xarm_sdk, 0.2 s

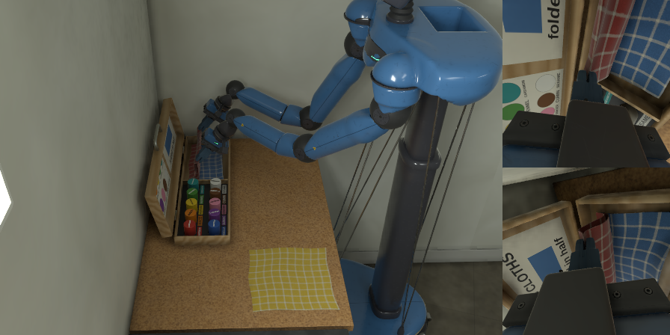R 652 -391 932, 63 0 -78, -78 0 -63, 2. L 652 -173 933, 63 0 -78, -78 0 -63, 2. Base. Camera 513 1513 2154, -3 -80 -60, -100 3 1
right.set_servo_cartesian([652.0, -390.8, 932.4, -141.2, -0.1, -90.3])
right.set_gripper_position(20)
left.set_servo_cartesian([651.8, -172.9, 932.9, -141.1, 0.2, -89.8])
left.set_gripper_position(20)
base.move(0.0, 0.0, 0.0)

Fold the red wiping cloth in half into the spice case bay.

right.set_servo_cartesian([637.6, -390.9, 920.3, -143.7, -0.1, -89.8])
right.set_gripper_position(0)
left.set_servo_cartesian([637.5, -172.0, 919.8, -143.6, 0.2, -89.8])
left.set_gripper_position(0)
